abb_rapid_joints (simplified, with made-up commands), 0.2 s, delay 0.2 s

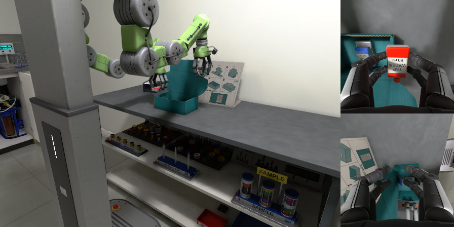R joints -2 0 84 36 122 145 -51, 574 -184 233, 16 0 -99, -98 9 -15, 28, tips 19 -22 146, 18 22 147, -18 22 147, -18 -22 147. L joints -12 7 46 63 112 157 34, 539 106 116, 0 1 -100, 0 100 1, 41, tips 19 29 146, 18 -28 146, -18 -28 146, -18 29 146. Torso joints 721. Base. Camera -468 -758 421, 75 57 -34, 61 -79 0
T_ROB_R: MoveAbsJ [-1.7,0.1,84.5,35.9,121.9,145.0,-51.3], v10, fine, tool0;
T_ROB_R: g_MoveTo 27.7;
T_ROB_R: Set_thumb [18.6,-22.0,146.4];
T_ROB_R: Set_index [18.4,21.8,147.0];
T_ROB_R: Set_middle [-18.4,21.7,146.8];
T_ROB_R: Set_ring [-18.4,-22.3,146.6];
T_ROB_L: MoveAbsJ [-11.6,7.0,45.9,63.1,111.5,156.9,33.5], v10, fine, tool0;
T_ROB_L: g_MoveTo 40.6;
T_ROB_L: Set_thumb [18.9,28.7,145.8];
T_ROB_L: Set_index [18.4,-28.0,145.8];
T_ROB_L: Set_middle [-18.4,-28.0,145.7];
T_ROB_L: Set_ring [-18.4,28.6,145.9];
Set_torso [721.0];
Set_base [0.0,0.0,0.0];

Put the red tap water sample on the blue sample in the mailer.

T_ROB_R: MoveAbsJ [-1.6,0.0,84.6,35.9,122.0,145.1,-51.3], v10, fine, tool0;
T_ROB_R: Set_thumb [18.6,-22.4,146.4];
T_ROB_R: Set_index [18.4,21.4,147.7];
T_ROB_R: Set_middle [-18.4,21.6,146.8];
T_ROB_R: Set_ring [-18.4,-22.2,146.6];
T_ROB_L: MoveAbsJ [-21.3,21.6,30.4,61.8,117.7,150.5,49.9], v400, fine, tool0;
T_ROB_L: g_MoveTo 25.7;
T_ROB_L: Set_thumb [18.9,16.6,142.3];
T_ROB_L: Set_index [18.4,-9.7,140.8];
T_ROB_L: Set_middle [-18.4,-9.7,140.8];
T_ROB_L: Set_ring [-18.4,9.2,140.2];
